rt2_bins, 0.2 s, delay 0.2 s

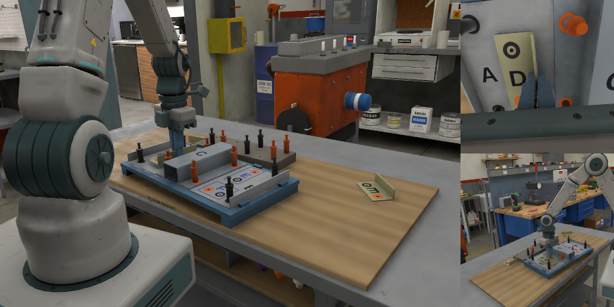R 468 105 927, -2 2 -100, -33 -94 -1, 2. Camera -271 -437 1254, 83 44 -35, 45 -89 -5

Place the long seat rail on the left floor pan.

0 128 128 128 128 128 128 255
